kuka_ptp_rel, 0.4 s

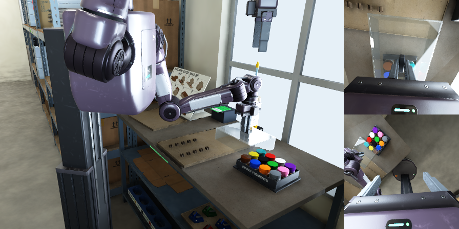R joints 164 -5 -137 89 -30 75 -166, 443 28 541, 0 0 -100, 0 -100 0, 110. L joints 11 11 8 99 22 -113 101, 479 355 152, -1 0 -100, 74 67 -1, 14. Torso joints 814. Base. Camera 325 -746 608, -15 93 -35, 99 16 1

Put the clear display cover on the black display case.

R: PTP_REL {A1 0.05, A2 -0.02, A3 0.08, A4 0.02, A5 -0.03, A6 0.01, A7 0.06}
L: PTP_REL {A1 10.31, A2 -3.01, A3 -11.10, A4 -11.48, A5 1.71, A6 2.68, A7 9.18}
L: GRIP(0.0)
